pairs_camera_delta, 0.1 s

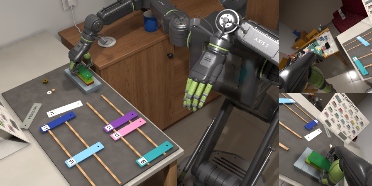R -255 -98 1719, 7 73 68, -81 44 -39, 19, tips 17 23 107, 17 69 108, 6 45 63, -10 42 56, -22 42 50. L 176 2 1135, 6 75 65, 67 -52 53, 96, tips 15 12 123, 21 -106 124, 4 -106 125, -13 -107 122, -28 -104 102. Base. Camera 1945, -6 -75 -65

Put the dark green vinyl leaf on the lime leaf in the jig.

R: position x=+0 y=+3 z=+3 grip=-15 thumb thumb_x=+0 thumb_y=+5 thumb_z=-2 index index_x=+1 index_y=-8 index_z=-3 middle middle_x=+0 middle_y=+0 middle_z=+0 ring ring_x=-1 ring_y=+0 ring_z=+1 little little_x=+0 little_y=+0 little_z=+0 | L: position x=+0 y=+0 z=+0 rotation rx=+0.0 ry=+0.0 rz=+0.0
